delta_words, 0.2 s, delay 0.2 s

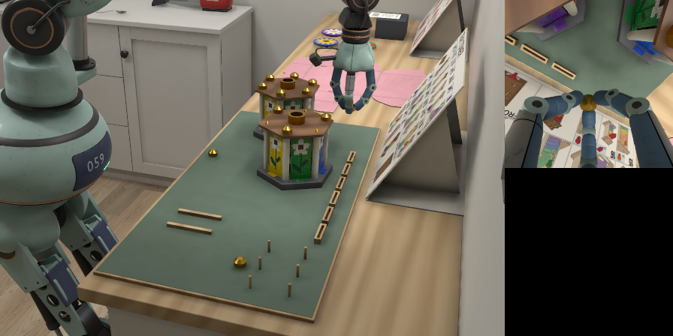R 222 510 1277, 0 100 1, 26 -1 96, 16, tips 0 -16 146, 13 8 146, -14 8 146. Base. Camera 634, 0 46 89, 100 0 0

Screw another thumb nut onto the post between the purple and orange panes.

R left 35 up 48 near 18 ccw 38 close 15t500508497i489494494m511494494 B500500500
